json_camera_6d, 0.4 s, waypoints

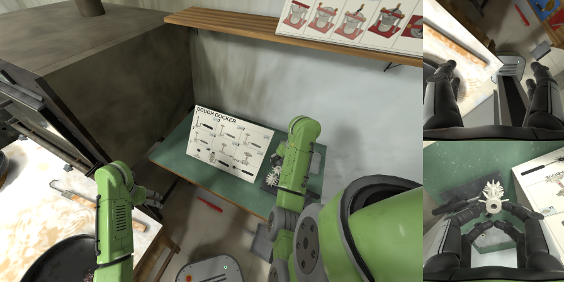R 315 112 741, 4 60 80, -70 -55 45, 24, tips 18 -19 147, 18 21 147, -18 8 143, -18 -8 143. L -282 266 667, 0 64 76, 97 -18 16, 126, tips 18 74 147, 18 -74 147, -18 -74 147, -18 74 147. Base. Camera 811, 0 -64 -77
{"right": {"position": [0.315, 0.112, 0.741], "rotation": [-0.713, 0.577, -0.397, -0.700, -0.551, 0.455], "gripper": 0.024, "thumb": [0.018, -0.019, 0.147], "index": [0.018, 0.021, 0.147], "middle": [-0.018, 0.008, 0.143], "ring": [-0.018, -0.008, 0.143]}, "left": {"position": [-0.282, 0.266, 0.667], "rotation": [-0.241, -0.742, 0.626, 0.971, -0.184, 0.155], "gripper": 0.126, "thumb": [0.018, 0.074, 0.147], "index": [0.018, -0.074, 0.147], "middle": [-0.018, -0.074, 0.147], "ring": [-0.018, 0.074, 0.147]}, "base": [0.000, 0.000, 0.000]}

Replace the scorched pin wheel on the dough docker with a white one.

{"right": {"position": [0.316, 0.125, 0.757], "rotation": [-0.713, 0.577, -0.397, -0.699, -0.551, 0.455], "gripper": 0.009, "thumb": [0.018, -0.009, 0.144], "index": [0.018, 0.007, 0.142], "middle": [-0.018, 0.008, 0.143], "ring": [-0.018, -0.008, 0.143]}, "left": {"position": [-0.282, 0.266, 0.667], "rotation": [-0.241, -0.742, 0.625, 0.971, -0.184, 0.155], "gripper": 0.126, "thumb": [0.018, 0.074, 0.147], "index": [0.018, -0.074, 0.147], "middle": [-0.018, -0.074, 0.147], "ring": [-0.018, 0.074, 0.147]}, "base": [0.000, 0.000, 0.000]}
